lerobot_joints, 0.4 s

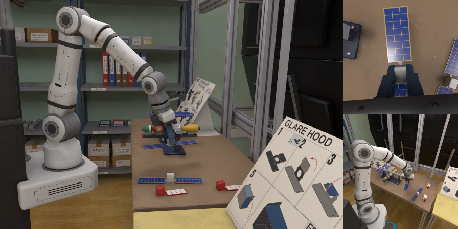R joints 54 6 124 18 38 -53, 349 -334 102, 29 -8 -95, -24 -97 1, 17. Torso joints 357. Base. Camera -297 -1170 429, 60 77 -21, 79 -61 2
{"j1.pos": 54.5, "j2.pos": 5.8, "j3.pos": 123.8, "j4.pos": 17.5, "j5.pos": 37.9, "j6.pos": -53.4, "grip.pos": 16, "t1.pos": 357.1, "forward.pos": 0.0, "left.pos": 0.0, "turn_left.pos": 0.0}

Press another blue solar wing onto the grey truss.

{"j1.pos": 42.1, "j2.pos": -0.2, "j3.pos": 118.6, "j4.pos": 8.2, "j5.pos": 45.0, "j6.pos": -26.0, "grip.pos": 2, "t1.pos": 357.0, "forward.pos": 0.0, "left.pos": 0.0, "turn_left.pos": 0.0}
